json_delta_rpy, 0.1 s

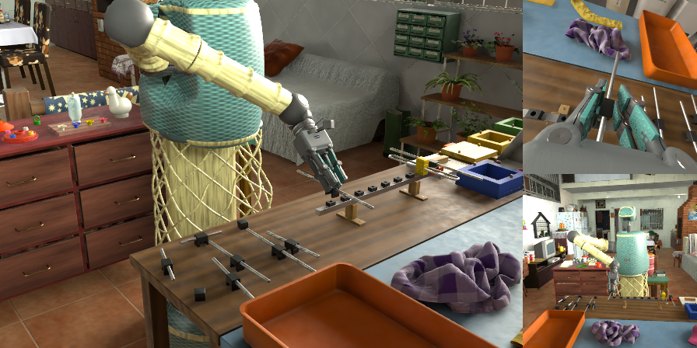R 773 -28 153, 77 5 -64, 7 -100 0, 21. Base. Camera 1850 -865 706, -80 47 -37, 50 87 0

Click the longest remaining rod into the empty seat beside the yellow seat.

{"arm": {"position": {"x": -4.2, "y": 22.6, "z": 2.4}, "rotation": {"roll": -0.2, "pitch": 0.1, "yaw": 0.3}, "grip": 0.09}}
